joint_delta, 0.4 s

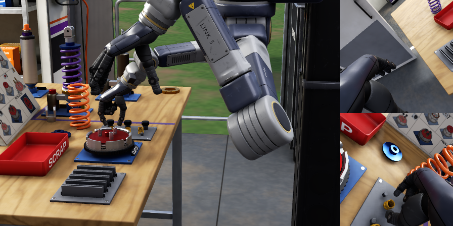R joints 72 56 -99 97 35 -55 35, 507 -281 45, 0 0 -100, 100 1 0, 18, tips 15 24 124, 15 70 125, 6 44 74, -10 40 66, -22 39 59. L joints -85 -66 143 127 86 -111 15, 305 369 328, 0 0 -100, -100 0 0, 96, tips 15 12 123, 21 -106 124, 4 -106 125, -13 -107 122, -28 -104 102. Torso joints 565. Base. Camera 61 1433 603, 14 -95 -29, -99 -15 -1

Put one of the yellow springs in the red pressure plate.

R503481487480482521496501t500500500i500500500m500500500r500500500l500500500 B500500500
